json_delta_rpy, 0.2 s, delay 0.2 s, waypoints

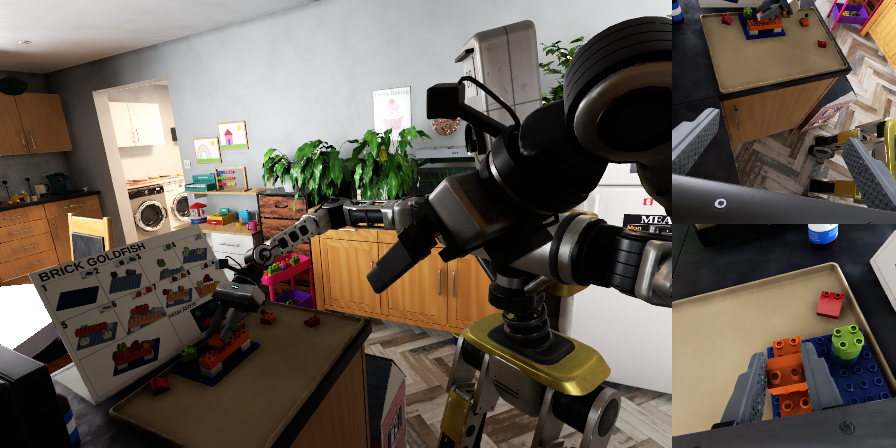R 582 -340 997, 69 43 -58, 53 -85 0, 30. L 457 171 1283, 1 -74 -68, -100 -5 3, 110. Base. Camera 703 417 1413, -49 -84 -25, -85 52 -7

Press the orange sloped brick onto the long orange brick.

{"right": {"position": {"x": 0.9, "y": -0.3, "z": -4.0}, "rotation": {"roll": 0.0, "pitch": 0.1, "yaw": -0.1}, "grip": 0.00}, "left": {"position": {"x": 0.0, "y": 0.3, "z": 0.4}}, "base": {"forward": 0.5, "left": -0.1, "turn_left": 0.0}}
